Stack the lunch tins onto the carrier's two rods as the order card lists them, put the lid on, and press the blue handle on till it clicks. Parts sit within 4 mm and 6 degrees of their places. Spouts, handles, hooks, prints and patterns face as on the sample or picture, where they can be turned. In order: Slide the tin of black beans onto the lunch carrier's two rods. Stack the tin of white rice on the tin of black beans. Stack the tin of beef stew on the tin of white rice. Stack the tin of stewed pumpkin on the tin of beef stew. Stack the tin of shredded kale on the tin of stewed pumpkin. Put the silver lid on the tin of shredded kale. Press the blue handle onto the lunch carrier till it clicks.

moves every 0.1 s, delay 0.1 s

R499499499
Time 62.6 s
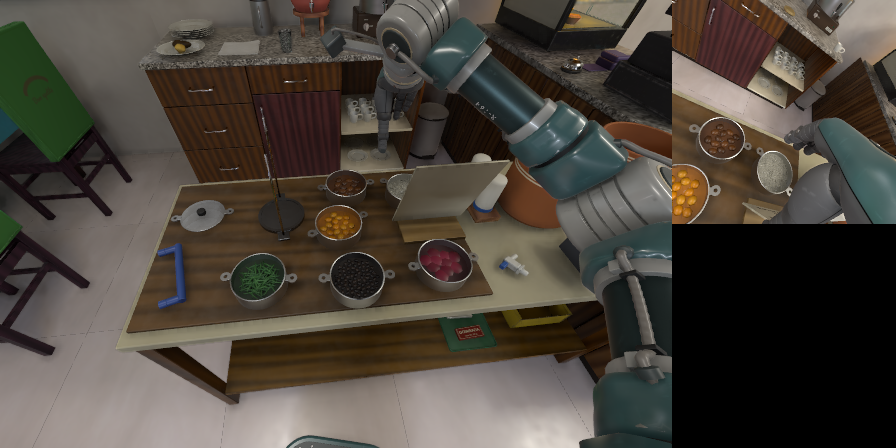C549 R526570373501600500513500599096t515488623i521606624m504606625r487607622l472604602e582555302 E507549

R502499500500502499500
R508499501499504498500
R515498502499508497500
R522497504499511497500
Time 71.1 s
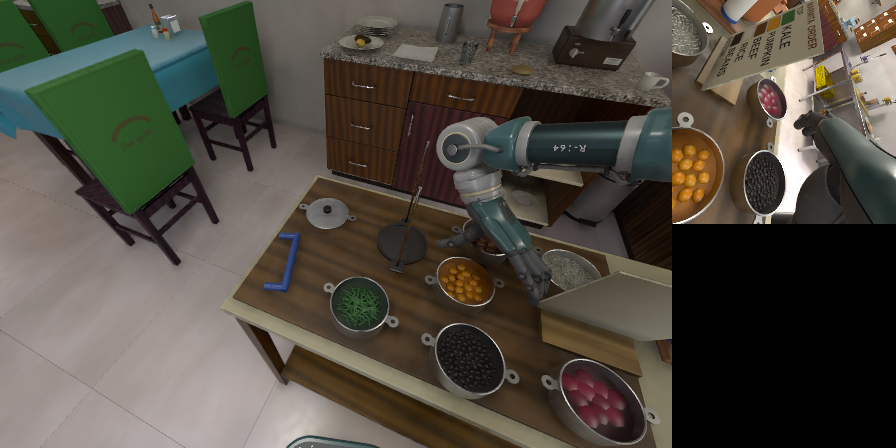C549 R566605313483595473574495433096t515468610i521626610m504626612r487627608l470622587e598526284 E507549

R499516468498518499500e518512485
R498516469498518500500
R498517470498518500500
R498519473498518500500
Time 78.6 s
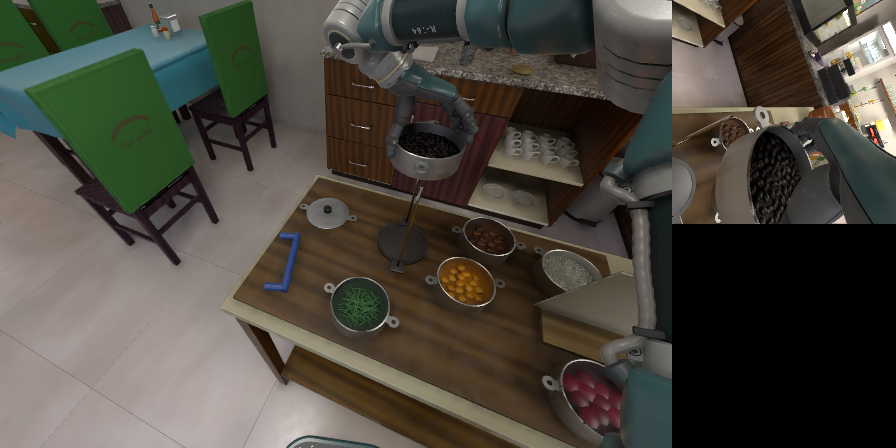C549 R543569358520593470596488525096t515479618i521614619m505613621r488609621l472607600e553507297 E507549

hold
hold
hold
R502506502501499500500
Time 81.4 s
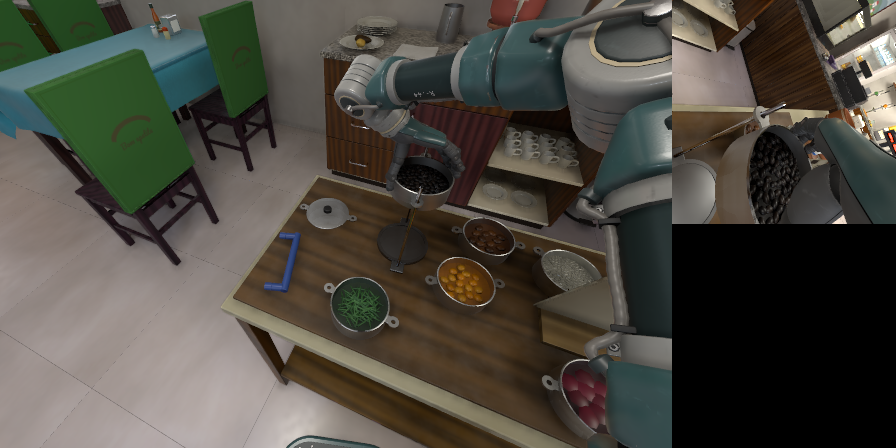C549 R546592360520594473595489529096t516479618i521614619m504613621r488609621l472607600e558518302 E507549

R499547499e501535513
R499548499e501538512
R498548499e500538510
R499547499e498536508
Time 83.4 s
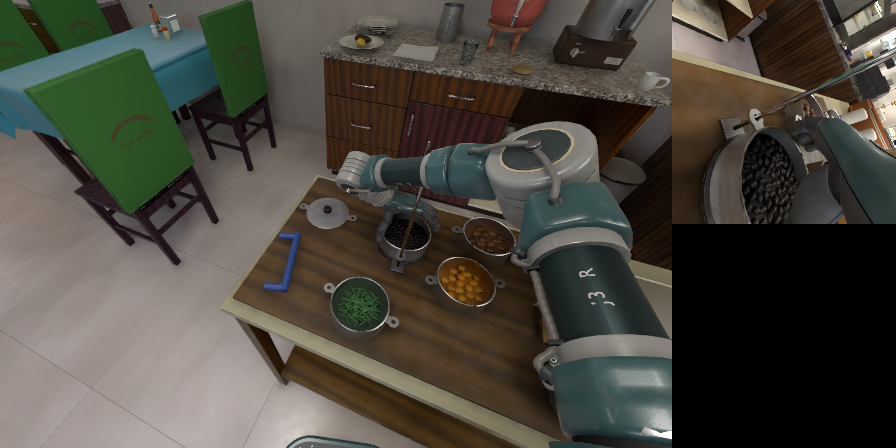C549 R546632360520594473595488529096t515477617i522617617m505616619r488611619l472609599e559548309 E507549

R499447499t499492494i500507494l499509492
R499444499t500496496m500505496r500509492
R499442499t502499498
R500442499r500501499l499504496
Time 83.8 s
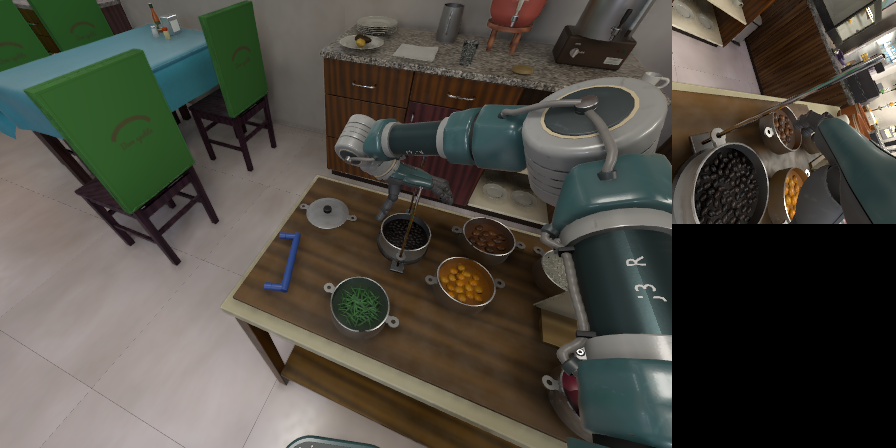C549 R546611360520594474595488529096t514468611i522625611m504625612r488626609l472617593e563536307 E507549

R502442498l499504496
R507445496l499504495
R521454492500500501500e514467482
R536466488500499502500e526470477
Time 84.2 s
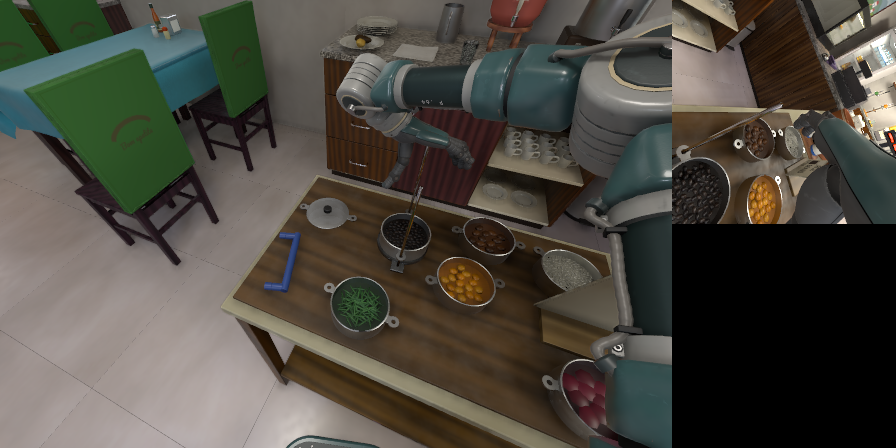C549 R548587360520594474595489529096t515468610i522625610m504626612r488627608l471620589e565523303 E507549

R547484484500499503500e538483476
R551501483500499503500
R552512483500499503500
R551516483500499503500
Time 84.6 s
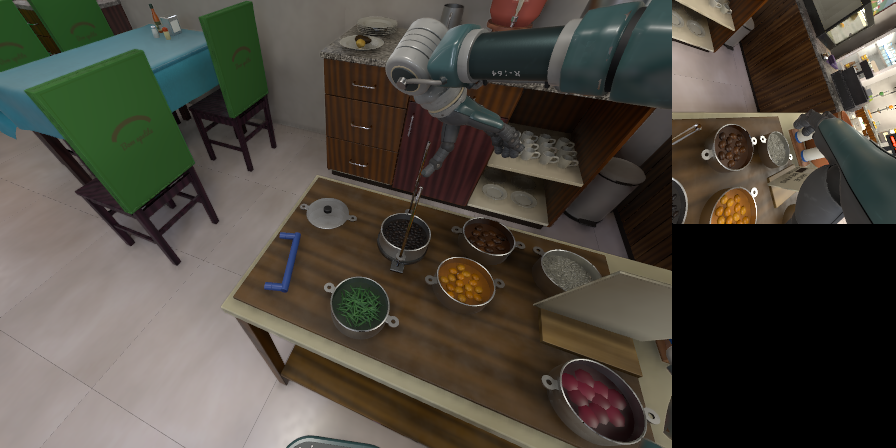C549 R566579354516595474595492531096t515468610i522625610m504626612r488627608l471620590e580515293 E507549

R551517483500499503500e543515475
R551517483500499503500
R551517483500499503500
R551517483501499503500
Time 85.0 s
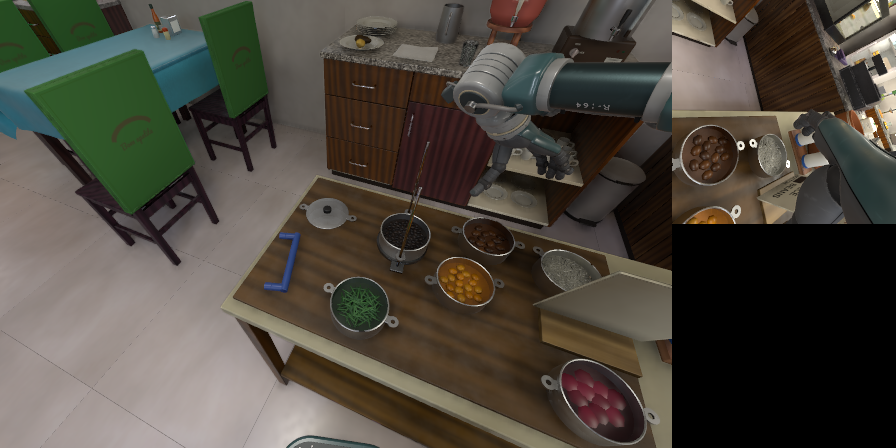C549 R587587347512596474595497532096t515468610i522625610m504626612r488627608l471620590e598520281 E507549

R551517483501499503500
R551517483500499503500e531525469
R551518484500499503500e528529470
R550521484500499503500e525531470
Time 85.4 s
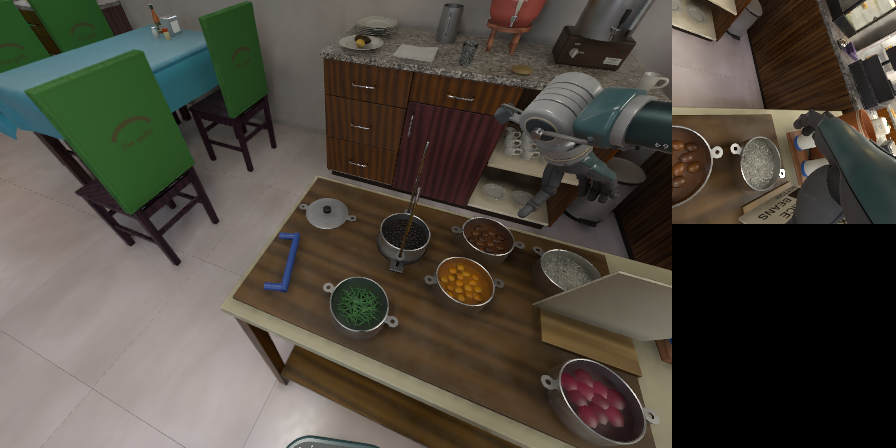C549 R609594341507596475594502534096t515468610i522625610m504626612r488627608l471620590e611528268 E507549

R546527485501499502500e520529473
R540534486501499502500
R531542489
R523547492500499501500e505523496
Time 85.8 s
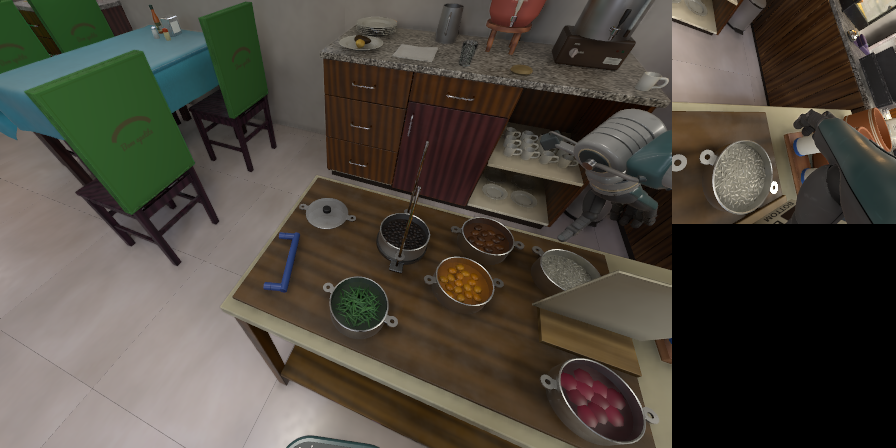C549 R628606335503597475593506535096t515468610i522625610m504626612r488627608l471620590e619539258 E507549

R513547495e502522502
R505541497e500518505
R500531499e498511508
R499521499
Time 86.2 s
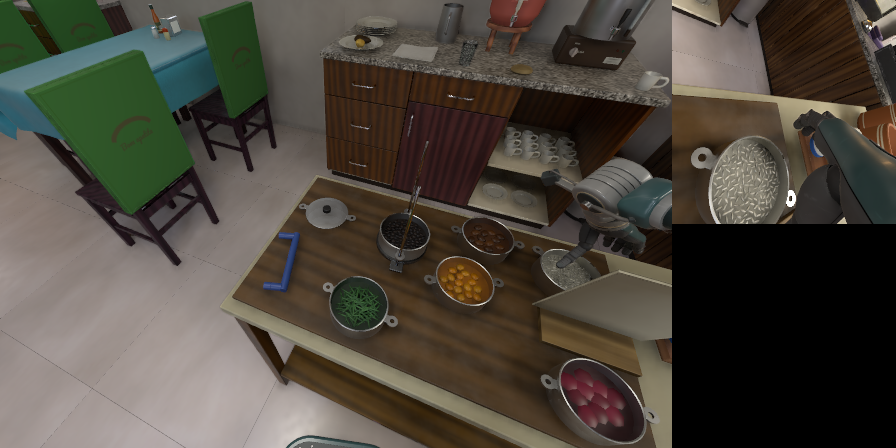C549 R635625332502597474593507536096t515468610i522625610m504626612r488627608l471620590e620547257 E507549

R499510500
R499503499
hold
hold
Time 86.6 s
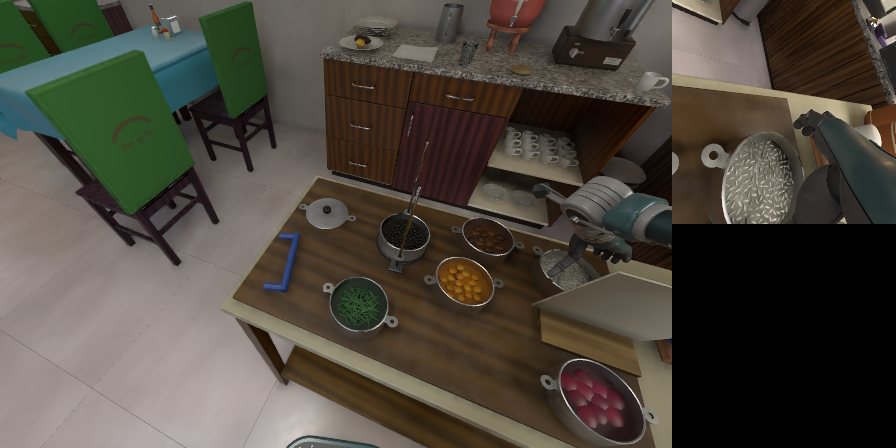C549 R635631332503597475593507536096t515468610i522625610m504626612r488627608l471620589e620549259 E507549

R498507499
R498515499
R498518499
R498515499
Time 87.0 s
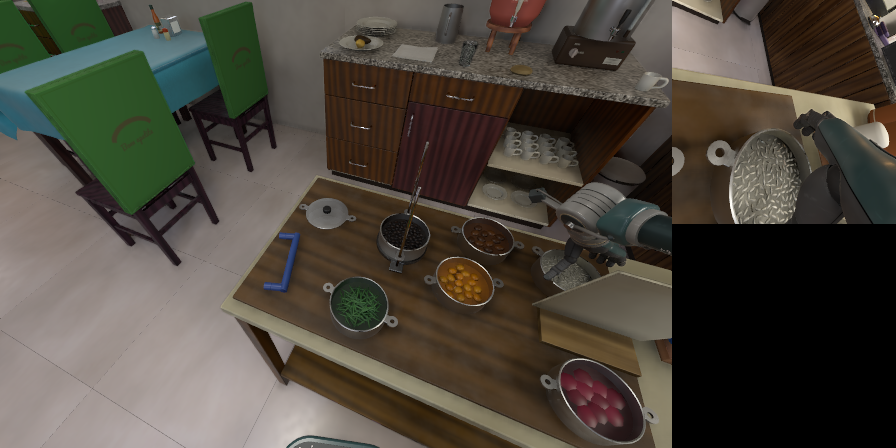C549 R635636332503597475593507536096t515468610i522625610m504626612r488627608l471620589e620550260 E507549

R498509499
hold
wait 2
Rt500504504i499497503m500496504r500495504l501494505
R499500499
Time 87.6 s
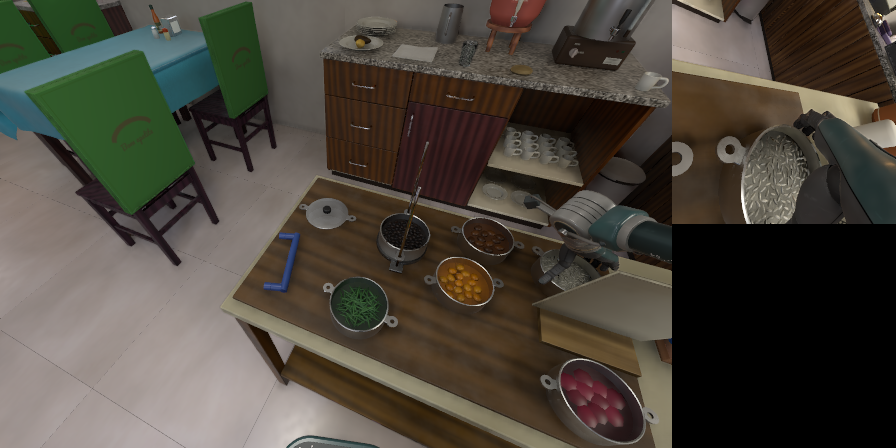C549 R635639332503597475593507536096t515468610i522625610m504626612r488627608l471620589e619552261 E507549

Ri500497503m500495504r500495504l501495505
Ri500496504m500495504r500495504l500495504
Rt500497498i500495504m500495504r500495504l499492506
Ri500494504m499495504r500495504l499496503
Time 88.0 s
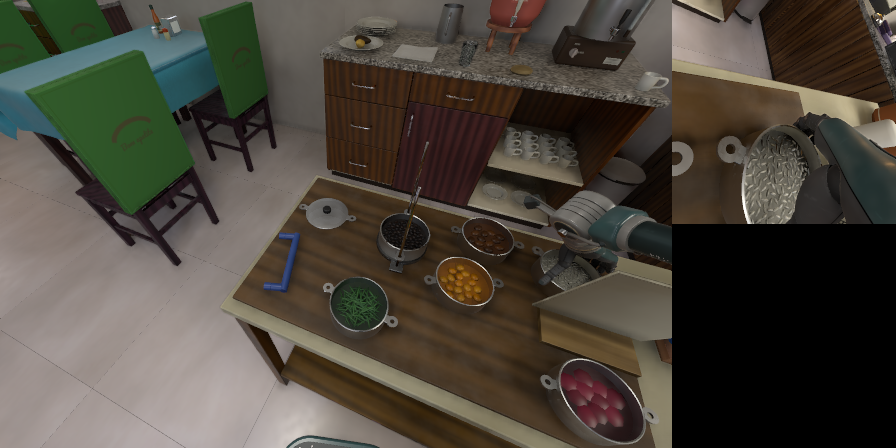C549 R635639332503597475593507536096t515471614i521622614m505620617r488621613l472612597e619552261 E507549

Rt500497497i500495503m499494503r500495503l500495503
R499499499i500499500m500494503r500494503l500495503
Rm500494503r500494503l500496503
Rm500495503r500495503l500495503
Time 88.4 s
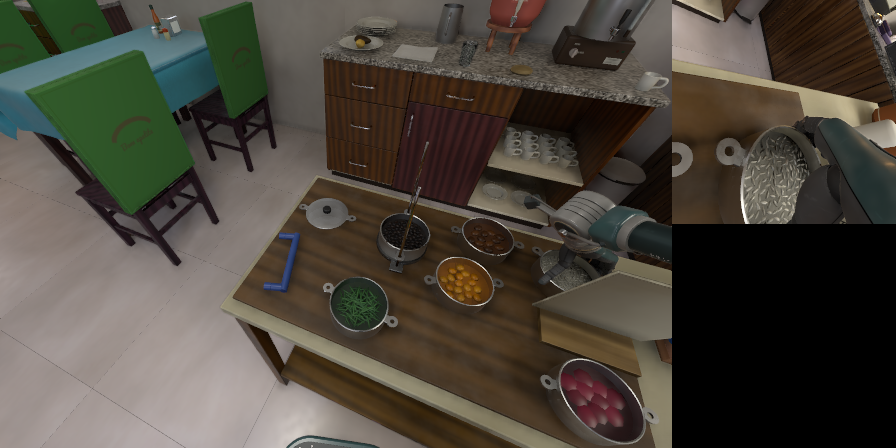C549 R635639332503597475593507536096t515468611i521617617m504614621r488614617l472602603e619552261 E507549

Rt500505503i500497502m500499500r500498502l500507496
Rt500517509i500489504m500495500
Rt501530513i499482506m500491500
Rt500523509i499487504
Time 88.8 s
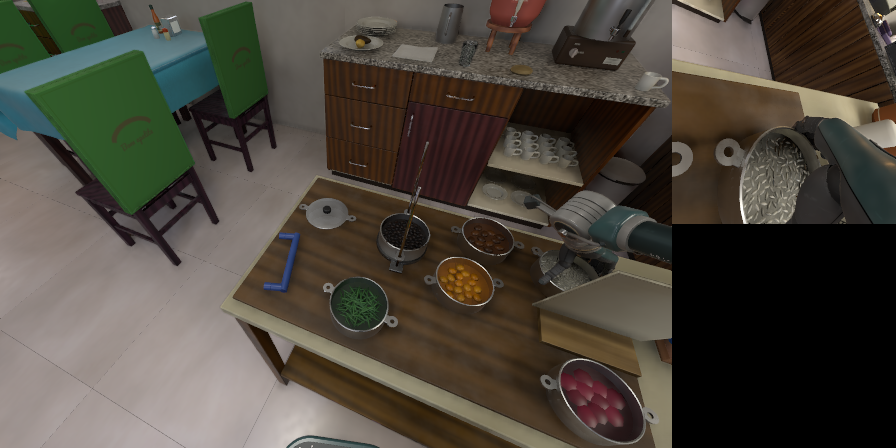C549 R635639332503597475593507536096t515471613i521614618m504612622r488610620l472605602e619552261 E507549

Rt500524507i499482506m501483503r500497501l500498501
Rt499524507i500480507m501482504r500495501l500497502
R499498499i500479507m501481504
R498490499500502500500t498525507i499478507m501481504r500495501
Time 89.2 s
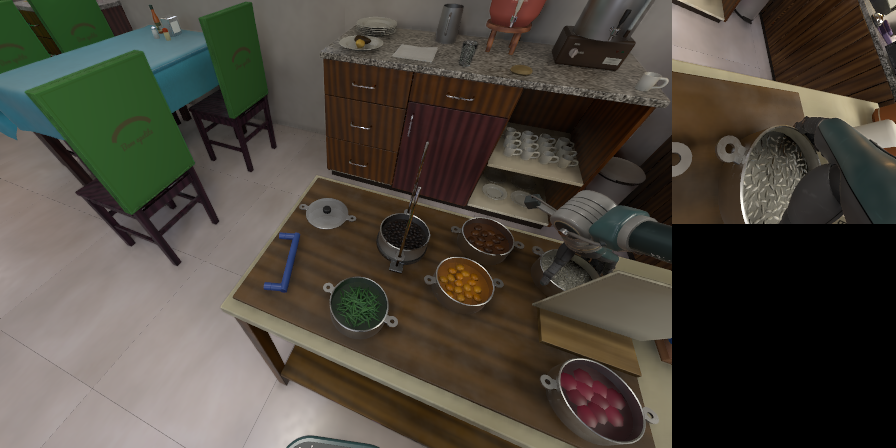C549 R635639332503597475593507536096t517478618i521613619m503612622r488608621l473604603e619552261 E507549

R498478499500505500500t497527507m501481503r500495502
R494462501501507500500t496528507i499478506r500497501
R489452503500509500500
R480449506500511500500t496529507i499476506m501480502r501494501
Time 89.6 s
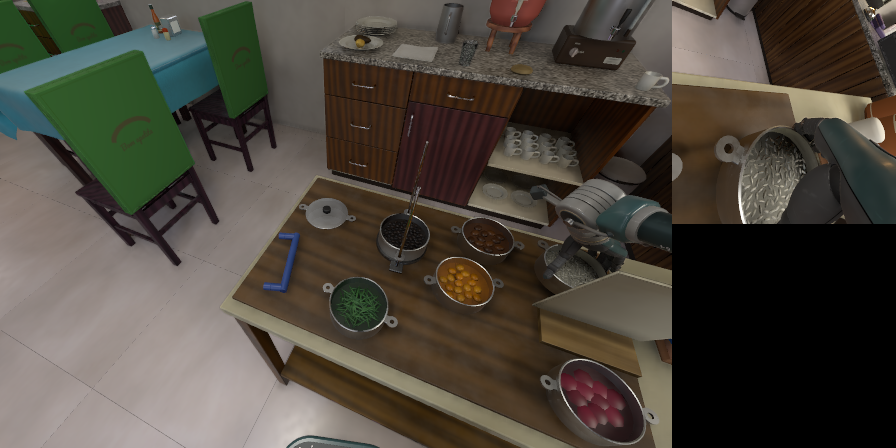C549 R634631332501597475595507530096t517477618i521613620m504611624r487606621l472604602e619549259 E507549

R473450508500512500500
R465454511500512500500t495528506i499476506m501479502r501495501e488481520
R460458512499511500500
R456461513499511500500
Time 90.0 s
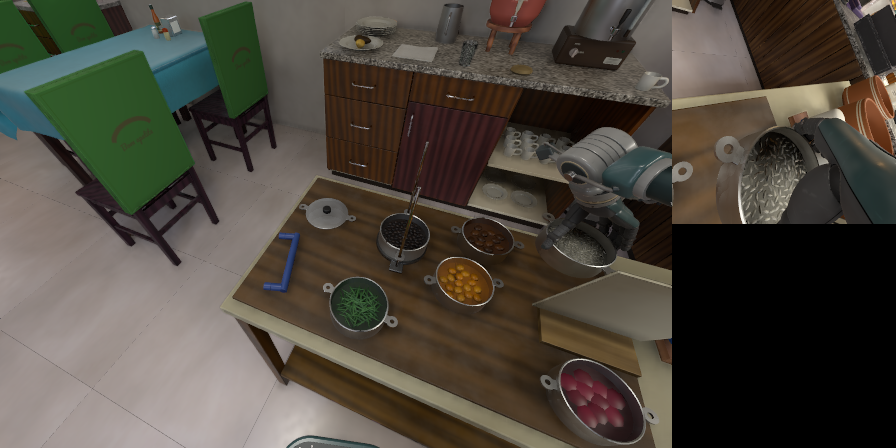C549 R624611336497597476599507514096t517477618i522612620m504611624r488606621l472604602e617543264 E507549

R455463514499511500500t494527506
R455464514500511500500
R454464513500511500500e473477528
R454464513500511500500t494525506i498476506r501495502e468470527
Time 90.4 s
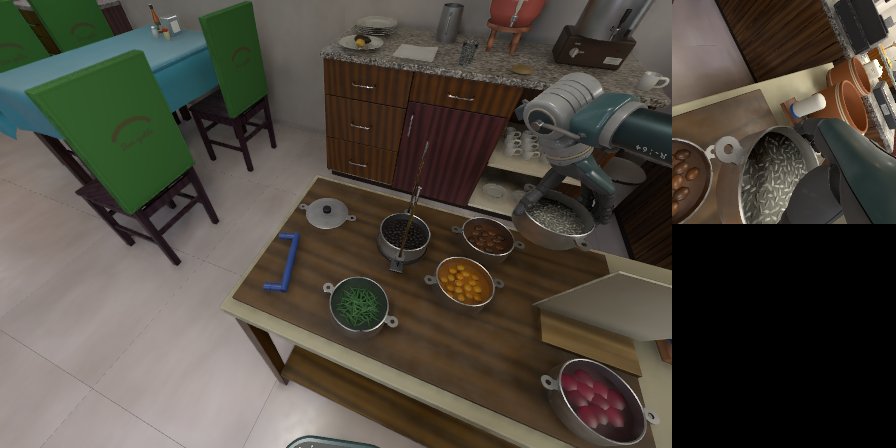C549 R606596342493597476600507498096t517477618i522612620m504611624r488606621l472604602e609536275 E507549

R455464513500511500500e464470527
R455464513500511500500r501493502e462472524
R455465513500511500500e460476523
R453468514500511500500e456479523
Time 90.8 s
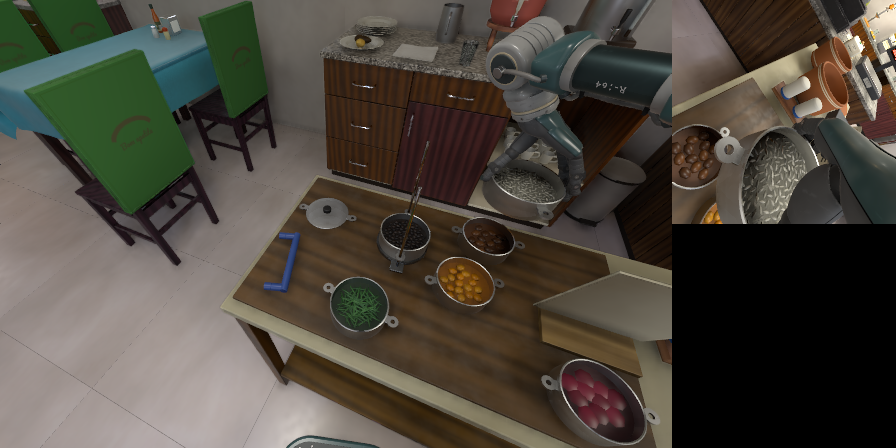C549 R587582348489597478598507482096t516476618i521612620m504611624r488606622l472604602e595523285 E507549

R451473515500511500500e452482523
R448479515500512500500e446484522
R447484515500512501500e441487520
R451490514500510501500e442493518
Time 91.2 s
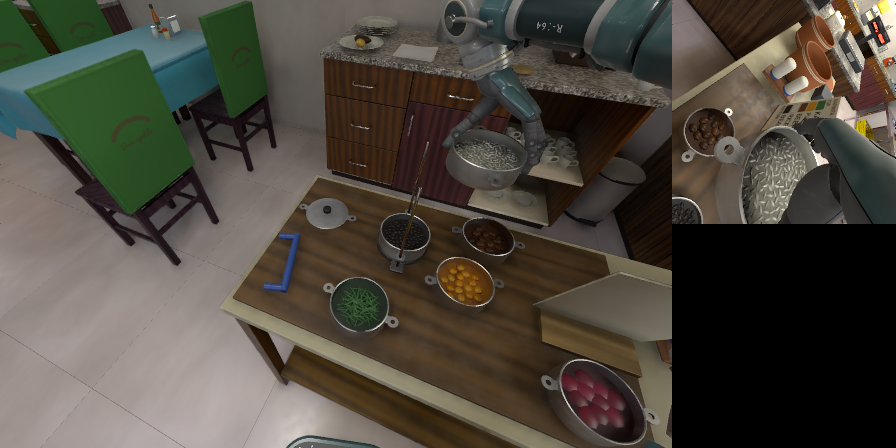C549 R567571355486597480594507466096t516476618i521612620m504611624r488606622l472604602e575515294 E507549

R458495512500508500500i499475506m501478502r501493502e447499515
R469498508500506500500e458503511
R479499505501504500500e470504508
R489499502501502500500e484505505
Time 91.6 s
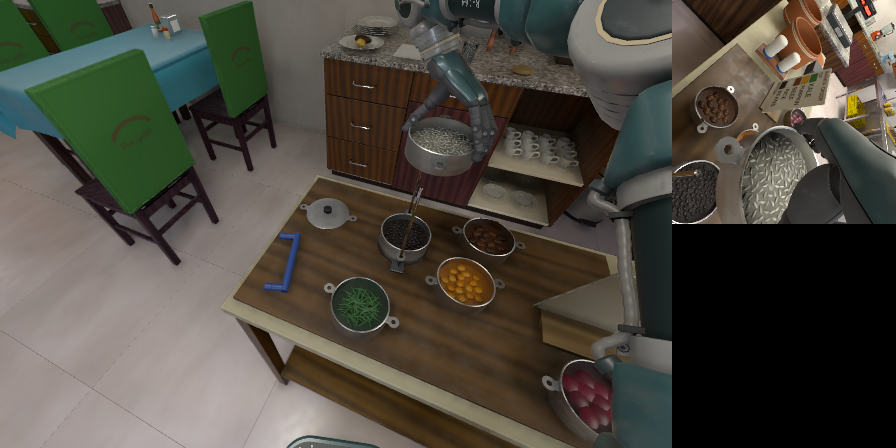C549 R550568360483597481589507454096t516476618i522612620m504611624r488606622l472604602e554512300 E507549

Re493504504
hold
hold
hold
